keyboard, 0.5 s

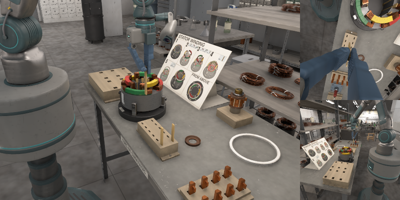R -14 299 804, 1 100 -1, 88 -1 47, 3. Base. Camera 567, 0 46 89, 100 0 0

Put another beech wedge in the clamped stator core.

> a39 r29 w101 i1 x3
